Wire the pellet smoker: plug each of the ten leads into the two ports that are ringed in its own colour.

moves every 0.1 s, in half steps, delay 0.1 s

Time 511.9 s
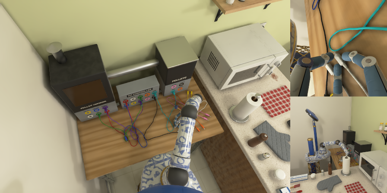C560 R556828376446564445545577546021t500480647i516507646m484507646e559735358

Ri480491491
Rt500501500i484495492m519495490
Ri484500493m518499491
R500500500m517500492
hold
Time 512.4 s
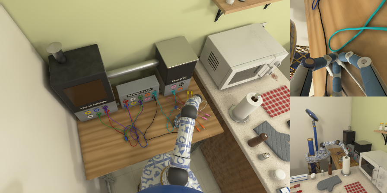C560 R556829376446564445545577545009t500485647i512501646m489501645e559735358

hold
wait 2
R502484496e507482492
R503466492
R505442486
R505424484
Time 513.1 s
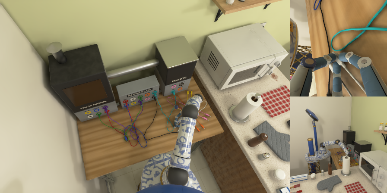C560 R557826375446564445545577546009t500485647i512502646m490502645e560732357

R505408484498508502500
R505396484496516504500
R503390486496522506500
R501388490493524508500
R500388494493528508500
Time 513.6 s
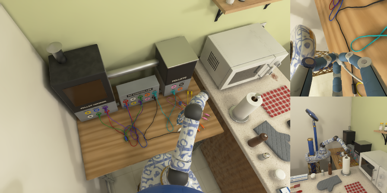C560 R557801371440563451548578540009t500485647i512502646m490502645e559713348

R498390496493530510500
R496390500493532510500
R496390502493532510500
R494390504495532512500
R492390503497534512500e508452440
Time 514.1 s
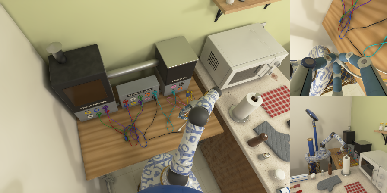C560 R556771371424556467551583522009t500485647i512502646m490502645e560697335

R492390505497536512500
R492392505497536512500
R489392509497536512500
R489392509497536512500
R489390509499536512500
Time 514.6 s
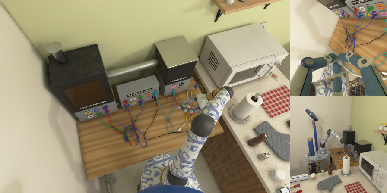C560 R553742373412547493547588504009t500485647i512502646m490502645e559685319

R487392509501536512500
R485394509501538512500
R487392509503538512500
R487392511503538512500
R485394513503538512500
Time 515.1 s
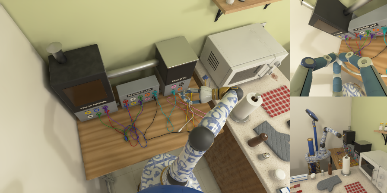C560 R550713376411538524537592490009t500485647i512502646m490502645e552676302

R485394511505536512500
R485392511507536510500
R485392511507538510500
R483392511507538510500
R483392511507538509500
